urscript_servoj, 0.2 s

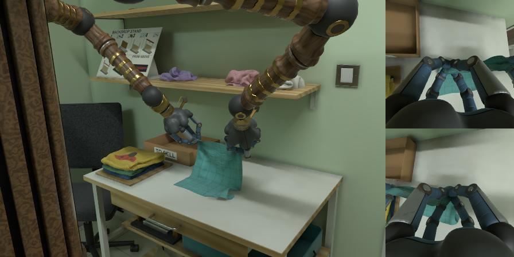R joints 40 83 -133 104 12 -36 -107, 728 -122 169, 58 29 -76, -50 -60 -62, 3, tips 0 -13 174, 10 -3 172, 1 10 173, -9 2 173. L joints 35 87 -137 104 8 -36 -96, 729 114 171, 59 -29 -75, 50 -60 62, 2, tips 0 11 175, 9 1 174, 0 -11 175, -11 -2 175. Torso joints 521. Base. Camera -357 -725 617, 76 59 -28, 61 -79 -4
servoj([0.6904, 1.4449, -2.3142, 1.8186, 0.2100, -0.6294, -1.8719]) # right
rq_move(251) # right
set_thumb([0.000, -0.013, 0.174]) # right
set_index([0.010, -0.003, 0.172]) # right
set_middle([0.001, 0.010, 0.173]) # right
set_ring([-0.009, 0.002, 0.173]) # right
servoj([0.6058, 1.5138, -2.3896, 1.8162, 0.1347, -0.6207, -1.6795]) # left
rq_move(252) # left
set_thumb([0.000, 0.011, 0.175]) # left
set_index([0.009, 0.001, 0.174]) # left
set_middle([0.000, -0.011, 0.175]) # left
set_ring([-0.011, -0.002, 0.175]) # left
set_torso([0.521])
set_base([0.000, 0.000, 0.0000])

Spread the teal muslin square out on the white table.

servoj([0.6816, 1.4039, -2.3108, 1.7607, 0.1780, -0.6153, -1.8678]) # right
rq_move(255) # right
set_thumb([0.000, 0.000, 0.165]) # right
set_index([-0.009, 0.000, 0.159]) # right
set_middle([0.000, -0.011, 0.158]) # right
set_ring([0.011, 0.000, 0.158]) # right
servoj([0.5954, 1.4764, -2.3902, 1.7583, 0.1042, -0.6092, -1.6808]) # left
rq_move(255) # left
set_thumb([0.000, -0.005, 0.164]) # left
set_index([-0.015, 0.000, 0.157]) # left
set_middle([0.000, 0.015, 0.157]) # left
set_ring([0.013, 0.000, 0.157]) # left
